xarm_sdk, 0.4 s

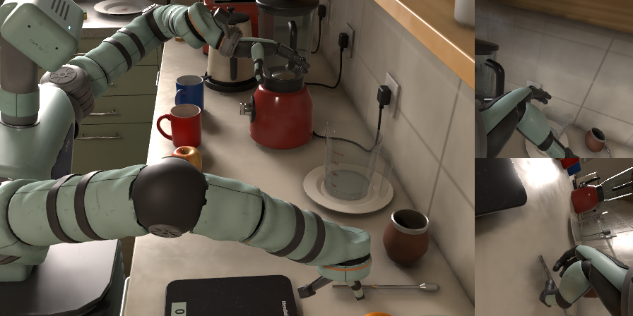R 659 -193 7, 41 -3 -91, 7 100 0, 10, tips 14 23 90, 15 54 90, 6 37 61. L 559 110 287, 47 -73 -50, -84 -54 0, 81, tips 12 19 99, 18 -97 99, 3 -97 101. Camera 398 -844 684, 6 85 -52, 100 -7 0
right.set_servo_cartesian([658.5, -193.2, 6.9, 179.8, 24.1, 175.6])
right.set_gripper_position(104)
right.move_thumb(14.3, 23.1, 89.5)
right.move_index(15.0, 54.3, 90.1)
right.move_middle(5.6, 36.8, 61.1)
left.set_servo_cartesian([559.0, 110.3, 286.6, -179.9, -60.3, -57.2])
left.set_gripper_position(850)
left.move_thumb(12.3, 18.8, 98.8)
left.move_index(17.8, -97.2, 99.4)
left.move_middle(3.4, -97.3, 101.0)

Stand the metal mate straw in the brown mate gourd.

right.set_servo_cartesian([657.8, -192.7, 0.0, 179.8, 24.2, 175.7])
right.set_gripper_position(128)
right.move_thumb(14.3, 21.6, 90.6)
right.move_index(14.1, 57.1, 91.2)
right.move_middle(5.0, 36.7, 62.3)
left.set_servo_cartesian([558.9, 110.4, 286.7, -180.0, -60.3, -57.2])
left.set_gripper_position(849)
left.move_thumb(12.4, 18.9, 98.7)
left.move_index(17.6, -97.5, 99.2)
left.move_middle(3.5, -96.9, 101.1)
